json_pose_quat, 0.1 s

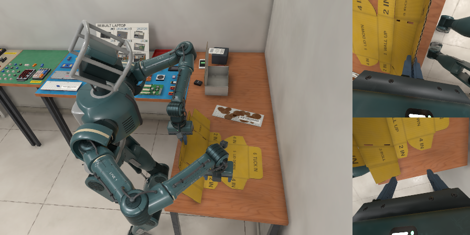R 511 -203 196, 3 21 -98, 100 -2 3, 80. L 346 12 146, 12 -1 -99, -99 3 -12, 3. Base. Camera 506 -780 1099, -16 70 -70, 99 15 -8
{"right": {"position": [0.511, -0.203, 0.196], "rotation": [0.063, -0.710, -0.696, -0.086], "gripper": 0.080}, "left": {"position": [0.346, 0.012, 0.146], "rotation": [0.040, -0.696, 0.716, -0.048], "gripper": 0.003}, "base": [0.000, 0.000, 0.000]}

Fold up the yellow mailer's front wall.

{"left": {"position": [0.345, 0.012, 0.121], "rotation": [-0.010, -0.697, 0.717, 0.008], "gripper": 0.000}}
